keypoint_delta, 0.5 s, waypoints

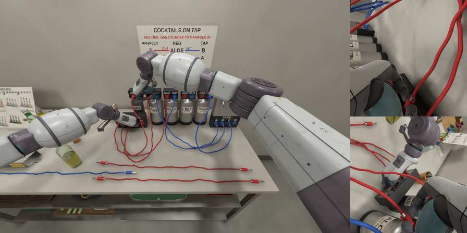R -166 361 656, 27 83 50, -95 32 -3, 1, tips 30 42 135, 27 71 137, 9 55 79. L -318 559 639, -20 72 67, -97 -25 -1, 3, tips 32 -40 134, 28 -71 135, 9 -56 78. Base. Head 0 38. Camera 608, 0 61 79, 100 0 0

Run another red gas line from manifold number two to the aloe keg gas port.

R501499502496501501505498501t500516492i503485491m500500500 L500500496504501500496499500t495480489i502519489m500500500 B500500500
